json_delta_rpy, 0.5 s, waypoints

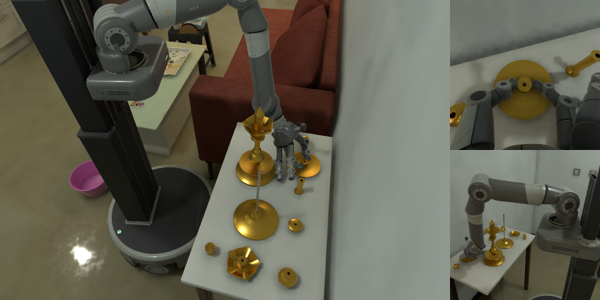R 683 -50 748, 57 -40 -72, -55 -83 2, 28, tips 0 -27 176, 30 124 157, 0 24 178, -30 125 157. Base. Camera 466 -830 1672, -8 66 -74, 100 8 -4

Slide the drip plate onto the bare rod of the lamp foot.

{"arm": {"position": {"x": -0.1, "y": -0.4, "z": 0.2}, "rotation": {"roll": -0.1, "pitch": 0.0, "yaw": 0.0}, "grip": 0.06, "thumb": {"thumb_x": 0.0, "thumb_y": 18.4, "thumb_z": -7.3}, "index": {"index_x": 0.0, "index_y": -11.2, "index_z": 9.1}, "middle": {"middle_x": 0.0, "middle_y": -27.2, "middle_z": -11.4}, "ring": {"ring_x": 0.0, "ring_y": -11.5, "ring_z": 9.4}}, "base": {"forward": 0.1, "left": 0.0, "turn_left": 0.0}}
